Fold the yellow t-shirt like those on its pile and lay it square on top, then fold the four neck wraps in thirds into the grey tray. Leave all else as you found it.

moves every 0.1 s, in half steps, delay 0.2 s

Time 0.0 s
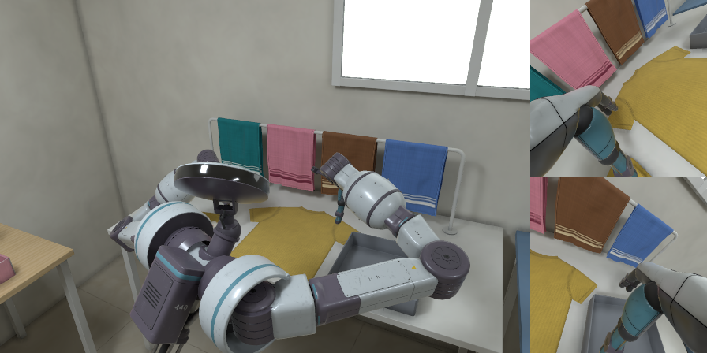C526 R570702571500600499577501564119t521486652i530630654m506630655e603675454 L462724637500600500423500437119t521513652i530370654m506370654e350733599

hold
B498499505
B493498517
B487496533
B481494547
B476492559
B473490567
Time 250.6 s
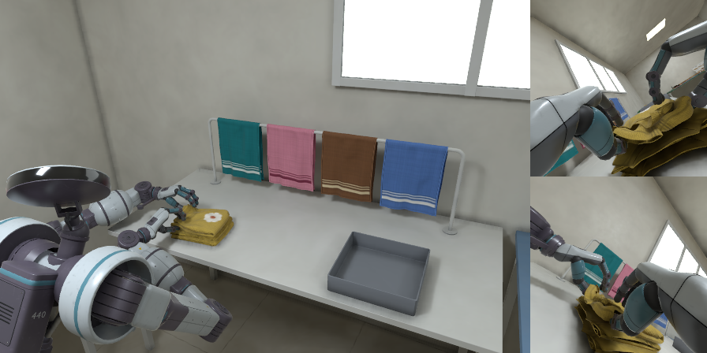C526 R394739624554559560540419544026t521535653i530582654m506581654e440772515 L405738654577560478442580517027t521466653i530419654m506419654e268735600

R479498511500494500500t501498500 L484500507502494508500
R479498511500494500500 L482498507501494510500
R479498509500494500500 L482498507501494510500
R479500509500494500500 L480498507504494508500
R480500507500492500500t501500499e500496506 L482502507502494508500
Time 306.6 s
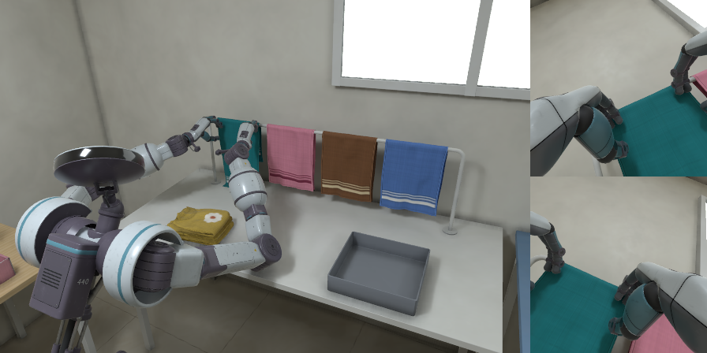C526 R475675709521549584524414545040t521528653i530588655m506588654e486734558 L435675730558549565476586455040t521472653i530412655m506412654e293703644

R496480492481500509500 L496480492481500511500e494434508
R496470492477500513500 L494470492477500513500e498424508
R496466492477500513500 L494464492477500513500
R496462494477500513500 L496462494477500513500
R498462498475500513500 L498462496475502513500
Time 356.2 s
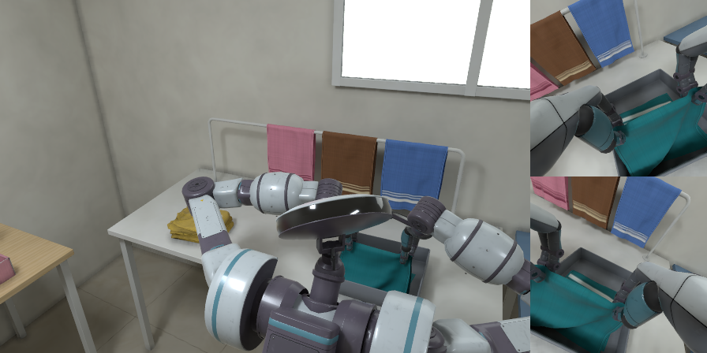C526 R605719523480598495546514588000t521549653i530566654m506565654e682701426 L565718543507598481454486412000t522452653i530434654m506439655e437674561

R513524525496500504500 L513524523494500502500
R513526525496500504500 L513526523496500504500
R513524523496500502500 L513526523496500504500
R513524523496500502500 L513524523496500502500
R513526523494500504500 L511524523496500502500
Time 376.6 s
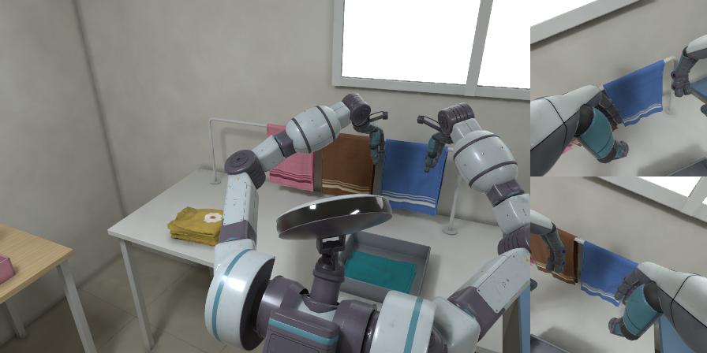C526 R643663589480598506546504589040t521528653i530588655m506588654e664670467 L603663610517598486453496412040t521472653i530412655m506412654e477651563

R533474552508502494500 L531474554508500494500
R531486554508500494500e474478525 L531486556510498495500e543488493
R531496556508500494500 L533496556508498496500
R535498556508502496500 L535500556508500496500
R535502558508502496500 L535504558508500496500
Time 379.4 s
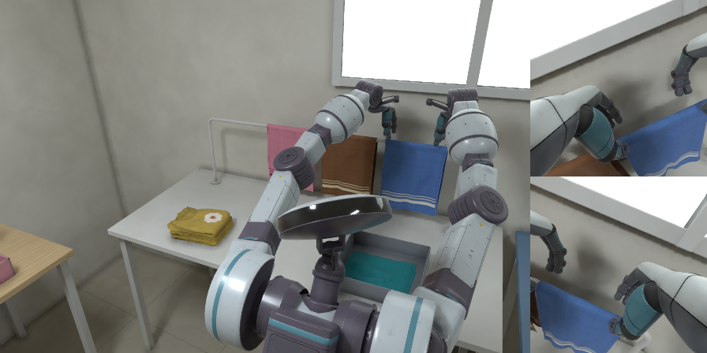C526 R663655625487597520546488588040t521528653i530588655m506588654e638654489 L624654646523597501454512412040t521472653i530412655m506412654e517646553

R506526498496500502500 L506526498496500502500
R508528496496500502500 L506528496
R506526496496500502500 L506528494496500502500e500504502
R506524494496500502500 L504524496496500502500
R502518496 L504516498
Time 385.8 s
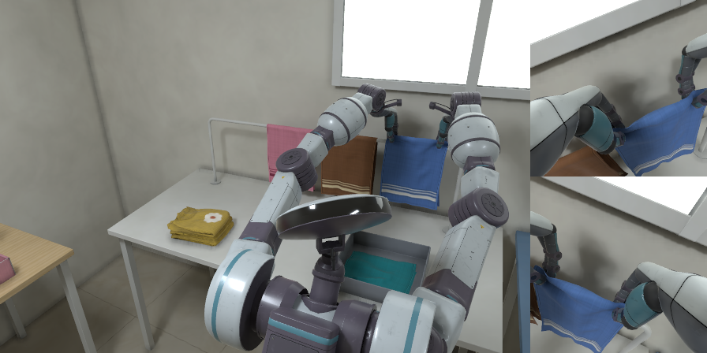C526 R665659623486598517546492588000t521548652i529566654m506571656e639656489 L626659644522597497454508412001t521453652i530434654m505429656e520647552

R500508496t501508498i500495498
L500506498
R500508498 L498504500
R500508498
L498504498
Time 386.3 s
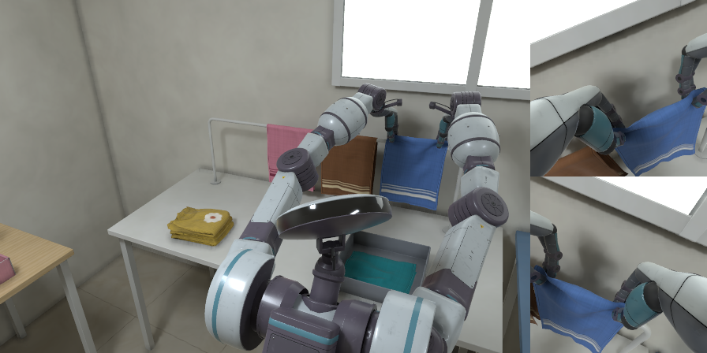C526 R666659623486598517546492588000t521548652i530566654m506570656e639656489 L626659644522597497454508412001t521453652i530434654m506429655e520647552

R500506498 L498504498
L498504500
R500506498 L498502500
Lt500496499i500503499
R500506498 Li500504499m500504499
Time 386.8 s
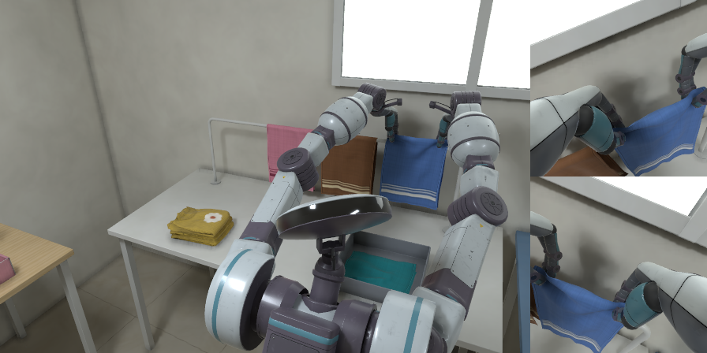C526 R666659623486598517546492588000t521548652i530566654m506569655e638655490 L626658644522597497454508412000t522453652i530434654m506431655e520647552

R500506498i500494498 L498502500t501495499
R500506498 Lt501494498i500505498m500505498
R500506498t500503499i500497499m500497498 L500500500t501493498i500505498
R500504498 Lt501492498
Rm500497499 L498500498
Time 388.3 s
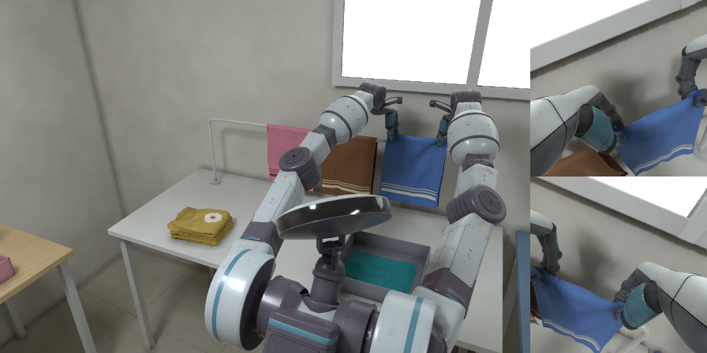C526 R666658623485598516547493588000t521548652i530566654m506566654e637654490 L626657644522598496454507412000t522453653i530434654m506434654e522646551

R500496500 L500496500
L500496500
R500496500t500503500
L500498500
Rt501504499
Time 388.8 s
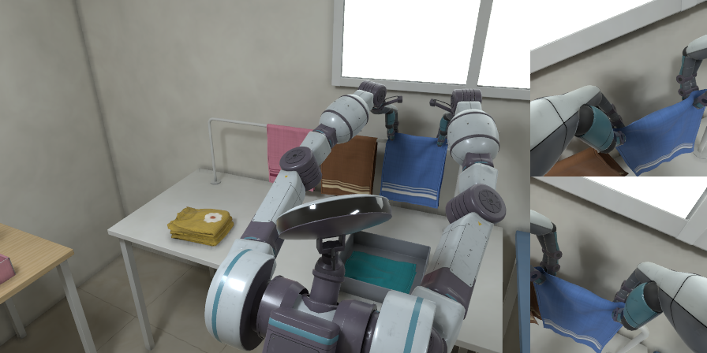C526 R666657623485598516547493588000t521548652i530566654m506565654e637653490 L626656644522598496454507412000t522453653i530434654m506434654e523645550

Rm500499500
Ri500496499
Rt501504499
Rt501505499
Rm500499499
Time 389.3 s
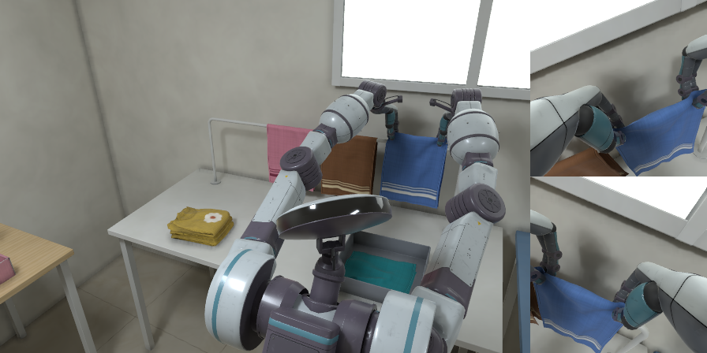C526 R666657623485598516547493588000t521548653i530566654m506564654e637653490 L626656644522598496454507412000t522453653i530434654m506434654e523645550

L500502502
Rt501506498
Ri499495499m500499500
hold
Rt501506498
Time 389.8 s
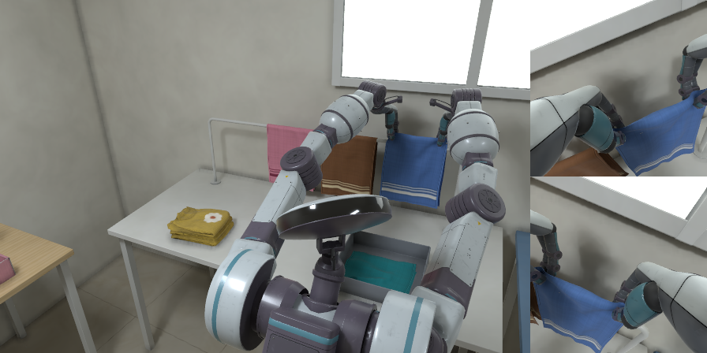C526 R666657623485598516547493588000t521548653i530566654m506564653e637653490 L626656644522598496454507412000t522453653i530434654m506434654e523645550

Rt501507498i500495498
Rt501508498m500499500
Ri500495498
R498500496502500500500m500498499e517508487 L498500496502500498500
R496500492506500498500t501508498i499494498e537518478 L494500492506500498500
R495500488508500494500t501509497i499493497 L491500487508500496500t500497499
R491498483510500495500 L491500483510500493500
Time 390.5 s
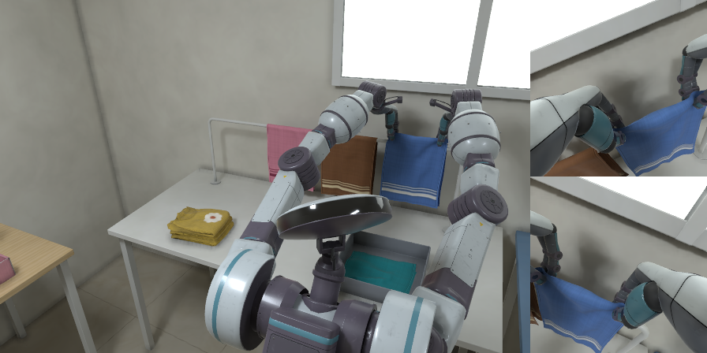C526 R666657623486597517547492588000t521548653i530566655m506563654e638654489 L626656644522597498454509412000t522453653i530434654m506434654e521645551

R489500479514500493500 L489502481512500493500t500496499i499503499
R489500477516498493500t502510497i500492497m500497499 L487502477515500491500t500495499i499504499m500501500
R489502477514498493500 L489502475515500491500
R489502477516500493500 L487506477515502491500t501494498i500506498m500502499e435508518
R487508479516500493500 L487510477517502491500t501493498m500503499
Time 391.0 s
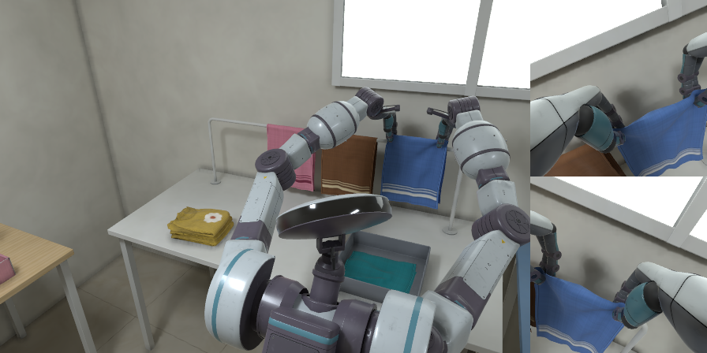C526 R663656618492595529545477586000t521549653i530566655m506563654e652664479 L623656639528595510455523413000t521452653i529434654m506434654e502650559

R489514477516500493500e541534456 L487514479517500491500t501491497i500507498
R487518479517498491500 L489520479517500491500
R491522479517498491500 L491522481517500491500m500502499
R491526483516500493500 L493524484517502491500
R493526486516500493500 L493526486515502491500m500502499
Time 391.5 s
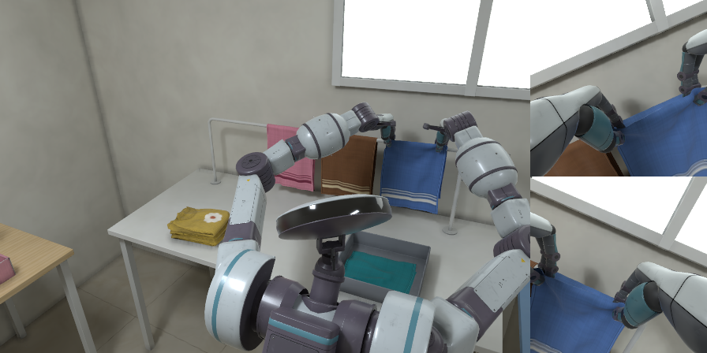C526 R660659613501590544543460581000t521549653i530566655m506563654e664674468 L621660634536590525458540419000t521452653i530435654m506436654e485654563

R495526490514500493500 L493526490513500491500
R494524492514500493500 L494524492512500493500
R496526494512500495500 L496526494512500495500
R496526494510498495500 L498526494512500495500e480520503
R498526496510498495500 L498526496510500495500
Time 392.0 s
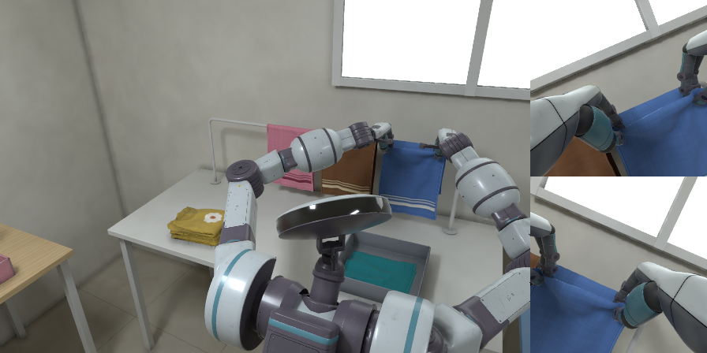C526 R659666610507582556539446574000t521549653i530566655m506563654e670685459 L619666631543582537461554425000t520452653i530435654m506436653e475661565

R498522496508500496500 L498522496508500494500
R498516498506500496500 L498516498
R498510500 L498510500502500498500
hold
hold
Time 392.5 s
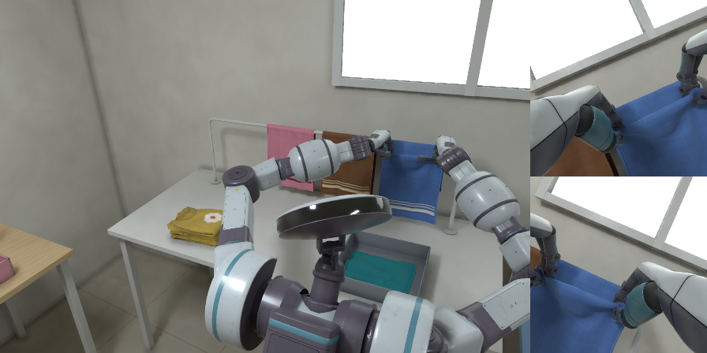C526 R658671609510578562537439570000t521549653i530566655m506563654e672692455 L619671630546578543463561430000t520452653i530435654m506436653e472667566

hold
hold
hold
R502500500
hold
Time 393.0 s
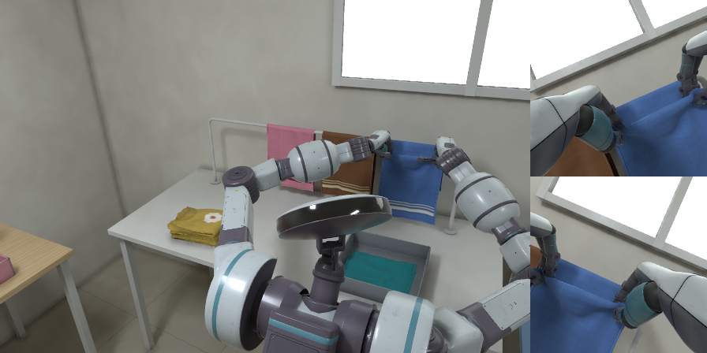C526 R658671609510577563537439570000t521549653i530566655m506563654e672693455 L619671630546577543464561430000t520452653i530435654m506436653e471667566

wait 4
R500502498t501508497i499494498m500499499 L500502498t502492498i500505498m500501500
R498502496t501499499i500503499m500508500 L498502496t501501499i500496500m500492501
R498502496t501486500i500513500m500520501 L498502496t501514501i500481502m500483501
R498500496t501480501i500519501m500524502e502496496 L498500496t501520501i500478500m500478501
R498500498t500482501i500518501m500517501e502496494 Lm500483501
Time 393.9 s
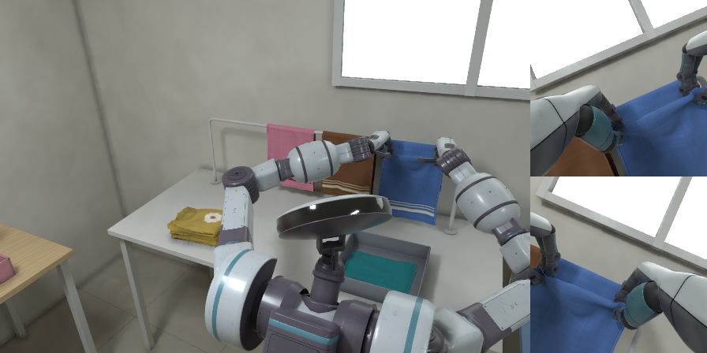C526 R658672609510577563537439570000t521548652i530567654m506567654e672693454 L619672630546577543464561430000t521453652i530433654m506432654e471667566

R498500498i500511500e502498496 L498500498m500491500
R498502498m500502499e502502496 L498502498
Re500502500
R498498498
L498498498
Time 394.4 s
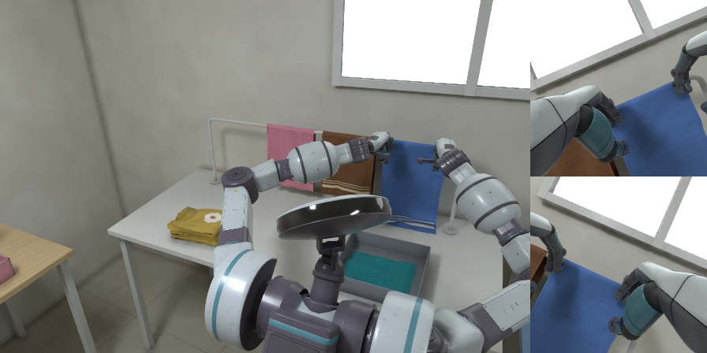C526 R658672608510577563537439570040t521528653i530588655m506588655e672693453 L618672629546577543464561430039t522472654i530412654m506412655e470668566

R500496500498500502500 L500496500498500502500
R502492502494500504500 L500492502494500504500
R502486502492500506500 L502486502490500505500
R502482502490500505500 L502480502490500505500
R502476502490500505500 L502476502490500505500
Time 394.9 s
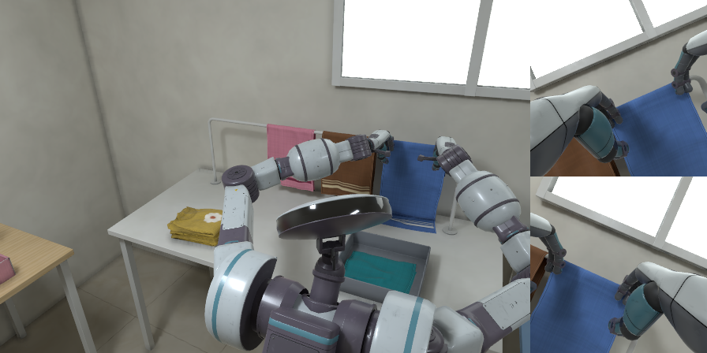C526 R658671608509579561537441571040t521528653i530588655m506588654e672692454 L618671629545579542463559429040t522472654i530412654m506412655e471666566

R500474504490500505500e493484510 L502476500492500506500e512470495
R502476504490500505500e491468517 L502476502490500505500e514468493
R504476506488500505500e489460519 L502476506488500505500
R506470508488500505500e484460525 L503472510488500507500
R505474512486500507500e480462531 L507472512488500507500
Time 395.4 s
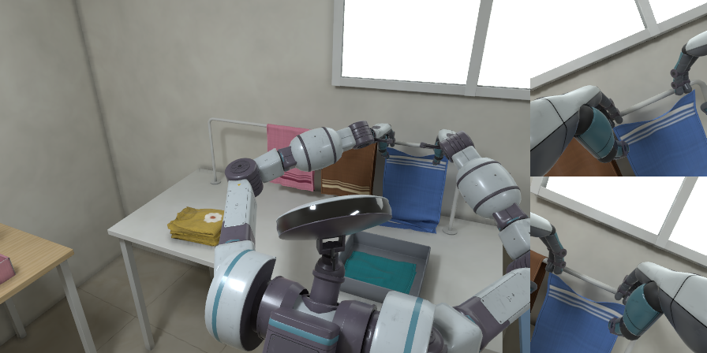C526 R658665609504585552540451577040t521528653i530588655m506588654e670685459 L618665630541585533460549423040t522472654i530412654m506412655e475659565

R509470519486502507500e476456533 L511468517486500507500
R511472521486502507500 L511472521486500507500
R513474521486500507500 L511474521486500507500
R513478521488500507500 L511480523488500507500
R511486523488500507500 L511488523488500507500
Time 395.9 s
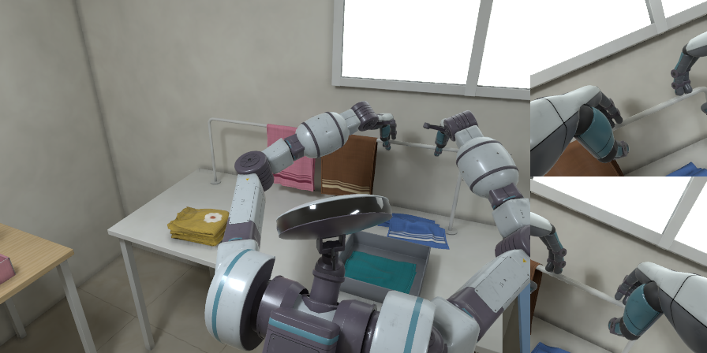C526 R660658613498592540544465583040t521528653i530588655m506588654e664673467 L620658633535591521457536417040t522472654i530412654m506412655e484652563

R511494523488500505500 L511494521488500507500
R511498521488500505500 L513496521488500505500
R511498521488502505500 L513498521490500505500
R513498521490502505500 L513498521490500507500
R511498523490500505500 L511498521490498507500
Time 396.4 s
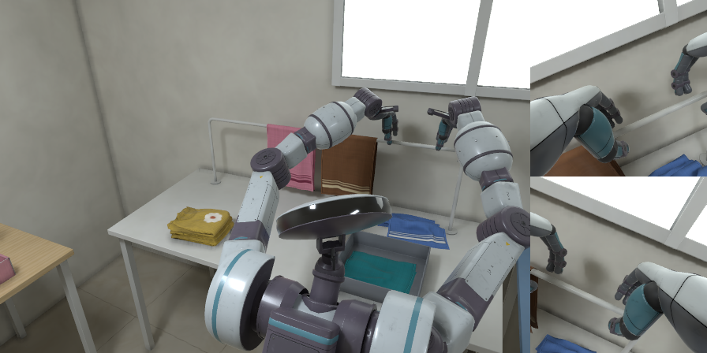C526 R663655618491595529545478587040t521528653i530588655m506588654e655664477 L623655639529595509454522414040t522472654i530412654m506412655e498649560

R513500523490500505500 L513498523490498505500
R511500521490502503500 L511500521492500506500
R505500512494502502500 L505500512496500504500
L502500504
R502500498500500498500
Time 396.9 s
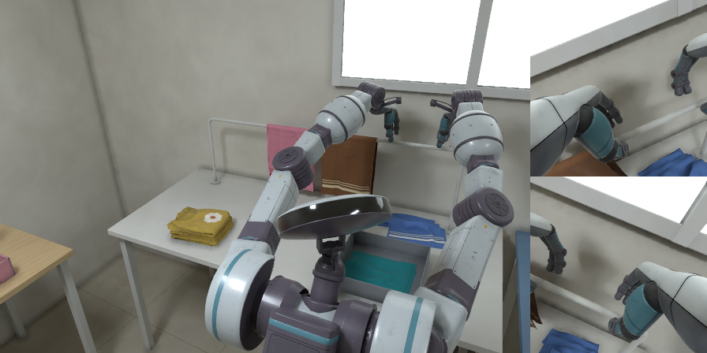C526 R666655623486597520546489588040t521528653i530588655m506588654e641655487 L626655644524597500453511412040t522472654i530412654m506412655e516646553

hold
hold
R500500502
hold
R496498496t500498500i500502500m500502500 L498500494t500502500i500498500m500498500
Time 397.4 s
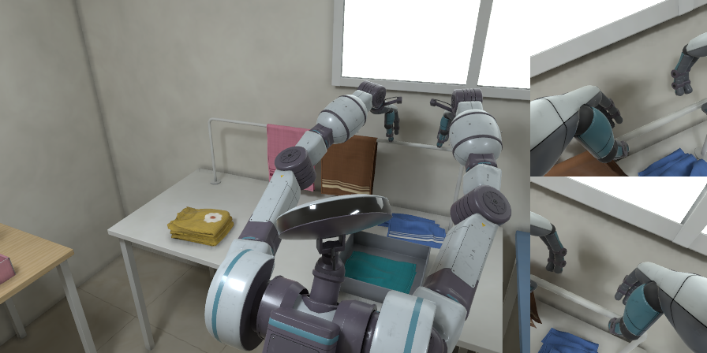C526 R666655623486597519546489588040t521528653i530588655m506588654e640654488 L626655644523597500454511412040t522472654i530412654m506412655e518645552

R495500486 L495498486
R492500473 L491498475e459494516
R486500465498498500500 L488500465498500502500e451496515
R485500455498496500500 L483500455
R483502449498496500500e549522459 L481500449
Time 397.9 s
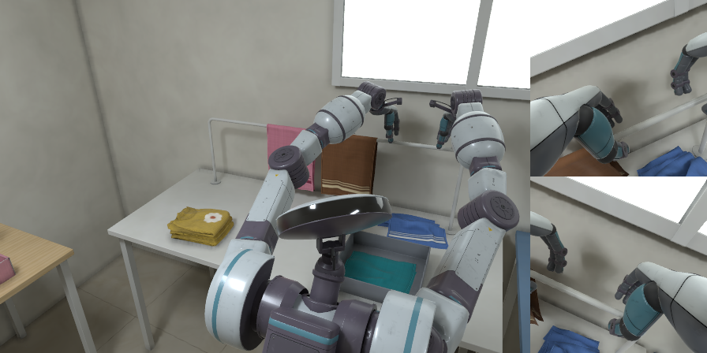C526 R664655619487597519546489588044t521526653i530590655m505590654e644656485 L625655641523597500454511412043t521474654i530410654m506410655e513645554

R485504447496496500500e545518457 L481502445500500502500
R485504445496494500500e540516460 L485506441500500504500
R487518443496492500500e543528456 L486516439498500504500
R491538445496490500500e545536451 L488534439498500504500
R495564452496490500500e543548456 L493558445498500506500
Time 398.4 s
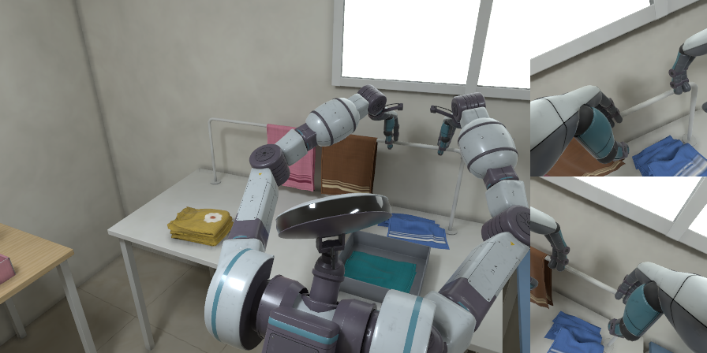C526 R660656605488598517542490590044t521526653i530590655m505590654e657662474 L620656626521598501454510412044t521474654i530410654m506410655e497645559

R500572462496488498500 L497566454
R506576472496488498500 L500574464498500506500
R511572485496490500500 L506572474e494522508
R512570493496492500500 L511570483500500504500e500522506
R514572495496494500500 L511572485500500504500e504524506
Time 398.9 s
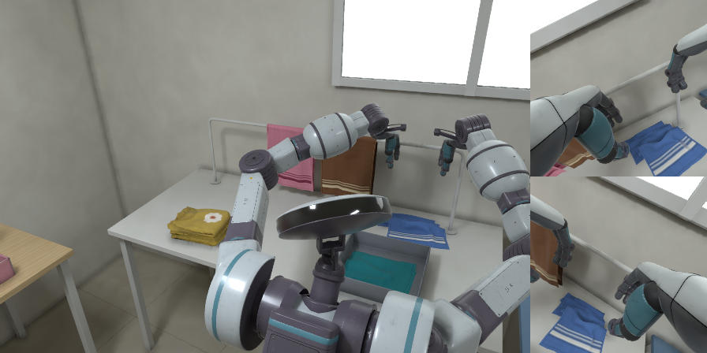C526 R660673594489599513534491594044t521526653i530590655m505590654e667675462 L619672613517598500454508412044t521474654i530410654m506410655e488651562

R514574495496494498500 L513572487498500504500e504524504
R514576497496492498500e509534485 L513574489498500504500
R514576497496492498500e507532484 L513576491500498504500
R514572497498494498500e507532484 L513576491500498504500
R510578497498494498500e505538488 L510580493
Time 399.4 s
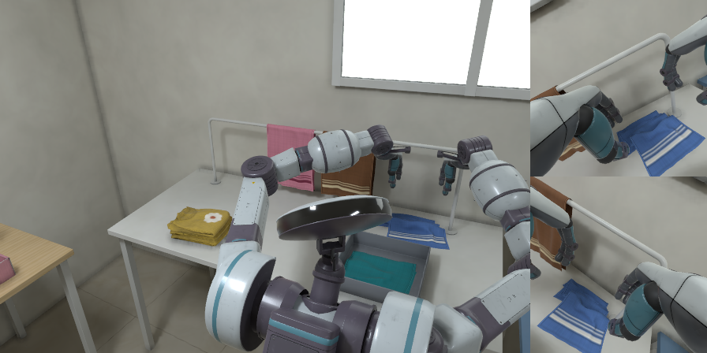C526 R663692593490599509528494596044t521526653i530590655m505590654e670685458 L621690609514599500454506411044t521474654i530410654m506410655e488657563

R510576501498494498500e503536490 L508578496500500504500
R508574502498494498500e503530490 L506576496
R506574500 L506578496
R506572498500498500500 L506574496
R506574500500498500500 L506574498500500502500
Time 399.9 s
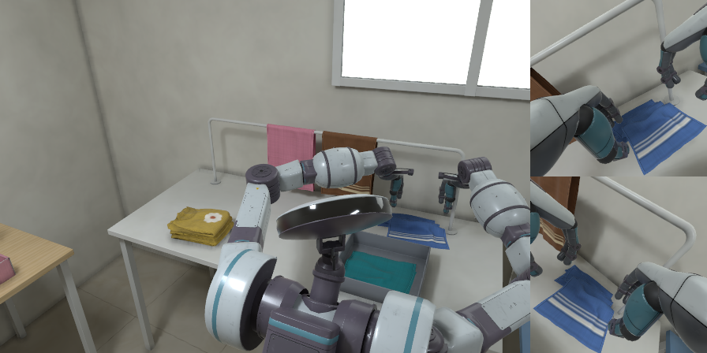C526 R666714593492599507521495598044t521526653i530590655m505590654e672694455 L624713607511599500455505411044t521474654i530410654m506410655e491665564

R506570502500498498500 L504570498
R504564502500498498500 L504564500502498502500
R502554502 L502556500
R502544500500498500500e498514496 L502546500e504518502
R502536500 L502538500e504514500
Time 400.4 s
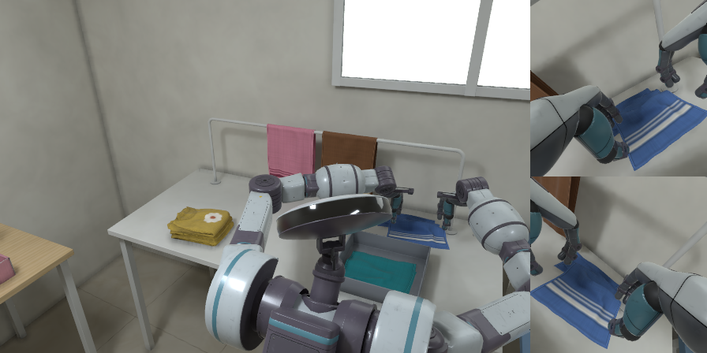C526 R667731593493600506520495598044t521526653i530590655m505590654e671704452 L625730607510600500455504411044t521474654i530410654m506410655e492676565

R502526500 L502528500e504512500
R500518500 L500518500e500508500
R500506502
hold
hold
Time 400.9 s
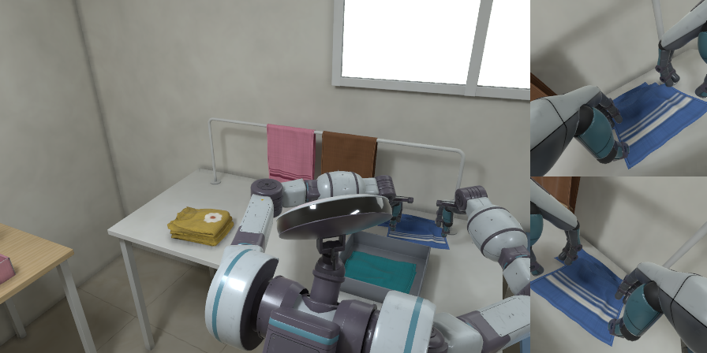C526 R668740593493600506519495598044t521526653i530590655m505590654e671707451 L626740607509600500455505411044t521474654i530410654m506410655e493680565

hold
R500506500 L502506500
R500512500 L502512500
R500518498 L502518498
R498520498 L502520498
R498522500 L502522496
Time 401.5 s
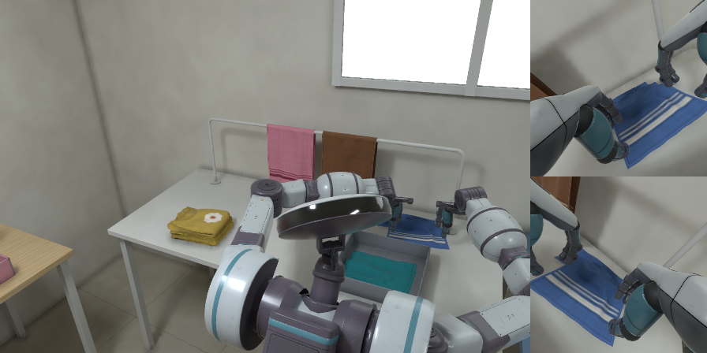C526 R668741593493600506519495598044t521526653i530590655m505590654e671708451 L626741607510600500455505411044t521474654i530410654m506410655e493680565

R498522500500498498500 L502522496
R498524500 L502524498
R500524498 L502524498
R500524498 L502524498
R500522500 L502522496e504504500
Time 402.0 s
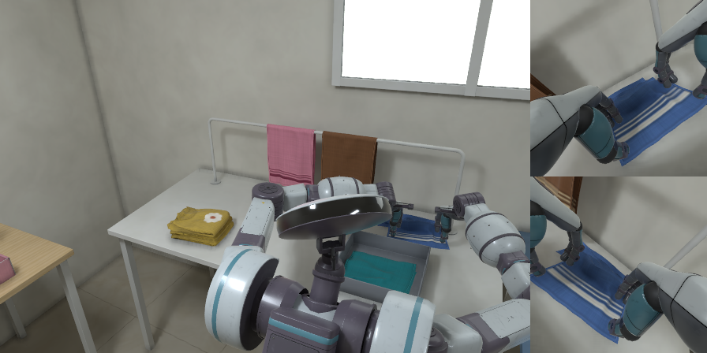C526 R667747593493600506518495598044t521526653i530590655m505590654e671711450 L626747606509600500455505411044t521474654i530410654m506410655e494684565

R498516500 L502518498
R498512500 L502510498
L500508498
L500508500
Lt500501500
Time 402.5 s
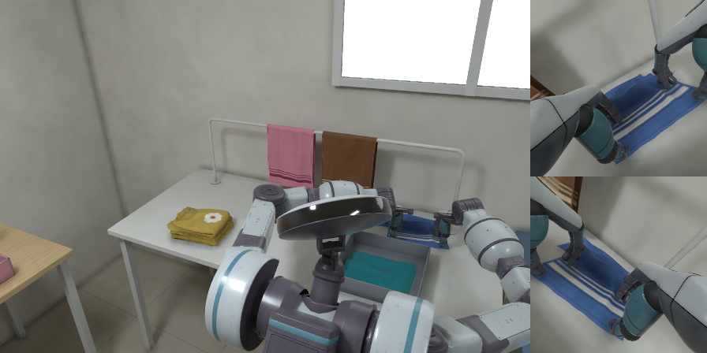C526 R667752592493600506518495598044t521526653i530590655m505590654e670713450 L627751606510600500455505411044t521474654i530410654m506410655e495685565

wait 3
R500504500t500504500i500496500m500497500 L500506500t500496500i500503500m500504500
Rt500505500i500495500m500495500 L500504500t500495500i500504500m500505500
Rt500505500i500495500 Li500504500m500505500
Rt500504500i500495500m500495500 Lt500496500i500504500m500505500
Rt500504500i500495500m500495500 Lt500496500i500504500m500505500
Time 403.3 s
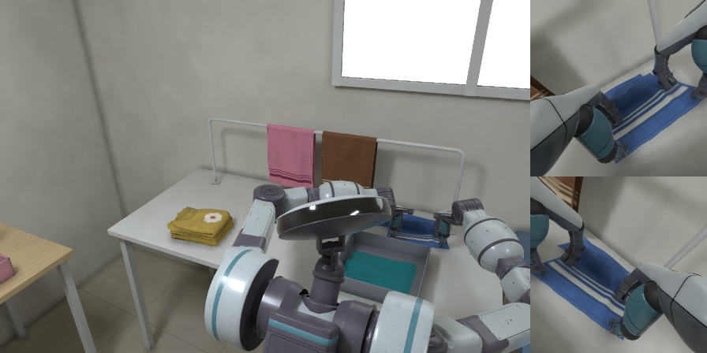C526 R667752592493600506518495598040t521528653i530588655m505588654e670713450 L627751606510600500455504411040t521472653i530412654m506412655e495686565

Ri500495500m500495500 Lt500496500i500504500m500505500
Rt500504500i500495500m500495500 Lt500496500i500504500m500505500
Rt500504500i500495500m500495500 Lt500496500i500504500m500505500
Rt500504500i500495500m500495500 Lt500495500i500504500m500505500
Rt500504500i500495500m500495500 Lt500495500i500504500m500506500
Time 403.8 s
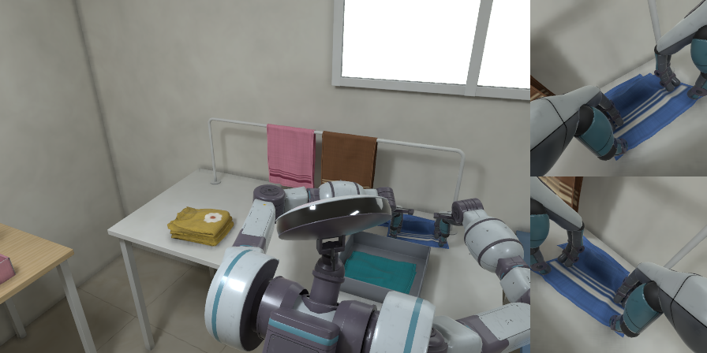C526 R667752592493600506518495598025t522534653i530579655m506580654e670713450 L627751606510600500455505411026t521466653i530419654m506420655e495686565

Rt500504500i500494500m500495500 Lt500495500i500505500m500506500
Rt500504500i500494500m500495500 Lt500495500i500505500m500506500
Rt499504500i500494500m500495500 Lt500495500i500505500m500506500
Rt499504500i500494500m500495500 Lt500495500i500505500m500506500
Rt500505500i500494500m500495500 Lt499495500i500505500m500506500
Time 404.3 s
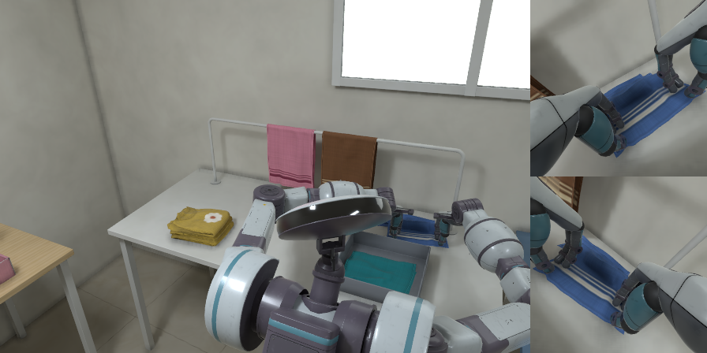C526 R667752592493600506518495598012t522539653i530572655m506573654e670713450 L627751606510600500455505411012t522459653i530425655m506428655e495686565

Rt500505500i500493499m500495500 Lt499495500i500505500m500506500
Rt500505500m500495500 Lt500495500i500505500
Rt500505500m500495500 Lt500494500i500505500
Rt500506500 Lt500494499i500506499
Rt500506500 Lt500496499i499504499m500502499
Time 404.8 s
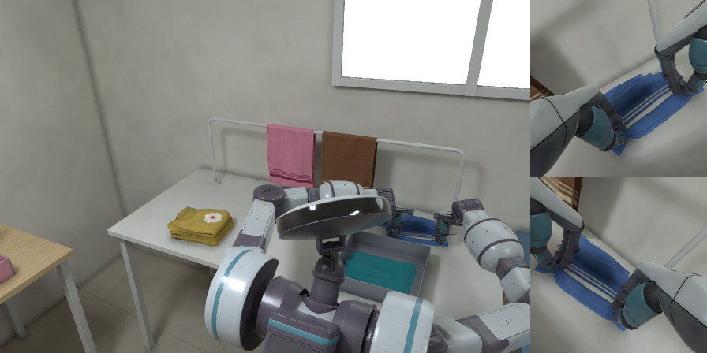C526 R667752592493600506518495598000t521546653i530562655m506564655e670714450 L627751606510600501455505411000t521452654i530433655m506438655e495686565

Rt500508499 Lt501490497i499506498m501504498
Rt500506498i500496499m500498499 Lt501485495i499508497m501506497
Rt501512496i499491497m501496498 Lt502481493i499511495m501507496
Rt502518493i499486495m501494497
Rt502518493
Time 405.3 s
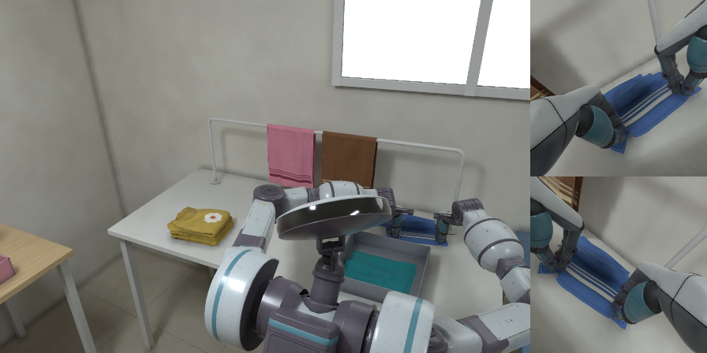C526 R667752592493600506518495598000t521550654i530564655m505561655e670714450 L627751606510600501455505411000t521449654i530436655m506439655e495686565

Ri499487495 Lm500504498
hold
hold
hold
R500496500 L500496500
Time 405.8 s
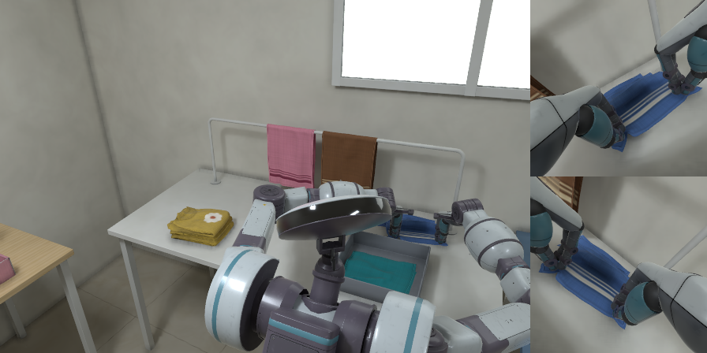C526 R667752592493600506518495598000t521552653i530563655m506558653e670714450 L627752606510600500455505411000t521447653i529435655m506441653e495686565

R500492500 L500492500
R500488502e502488502 L500490500
R500488500 L500490500
R500488500 L500488500
R500490500 L500488500
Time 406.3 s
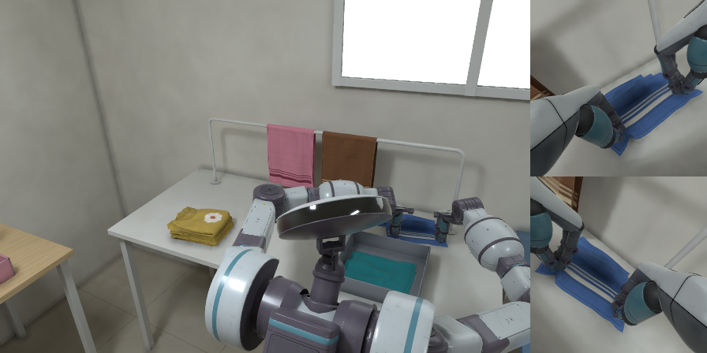C526 R667751593493600506518495598000t521551653i530563655m506558653e670713450 L627750606510600500455505411000t521447653i529435655m506441653e495685565

R500488500t501500500i500501500m500506501 L502488500
R500488500 L500490500t501501500i501501500m500494501
R500490500 L500490500
R500490500t501504499i499497498m500501500 L500488500t501499500i500502500m500496501
R500490500 L500488500t501494498i500505498m500500499
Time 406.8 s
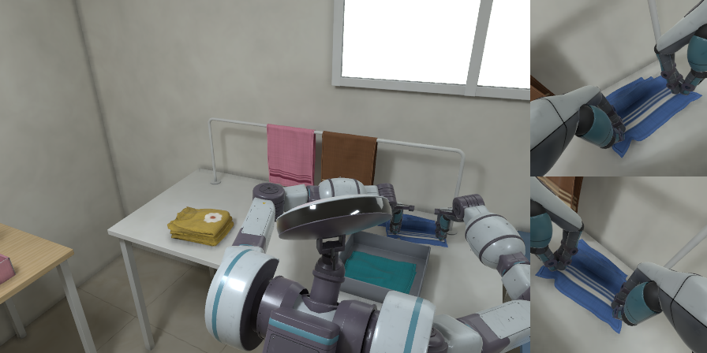C526 R667748592493600506518495598000t521551653i530565655m506562654e671711450 L627747606510600500455505411000t521448653i529435655m506440653e494684565

R500490500t501503499i500498499 L500490500t501497499i500502499m501500500
R500494500t501503499 L500494500m500499500
Ri500497499 Lt501497499i500503499m500500501
Lm500501500
Lm500501500
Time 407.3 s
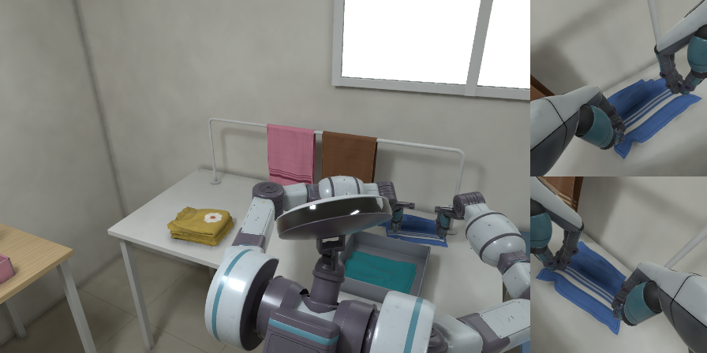C526 R667745592493600506518495598000t521551653i530565655m506564654e671710450 L627745606510600500455505411000t521449653i530435655m506436655e494683565

hold
hold
Ri500498499
hold
Lt501497499i500502499
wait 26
Rt500502499
hold
hold
Rt501503499
hold
hold
hold
hold
hold
hold
R500500502t501502500i500499500m500501500 L500500502t500499499i500501499m500499499
R502500502498498500500t500493501i500506501m500508501 L502500504t500506500i500493500m500492500
R502500502t500483501i501517501m500514501 L502500504500502502500t500517501i501486502m500485502
R502500504t501478500i500521500m500518500 L502502504t501520500i500476501m500483500
R502502504498500500500t500482500i500519500 L502502504500502502500t500518500i499484499m500487499
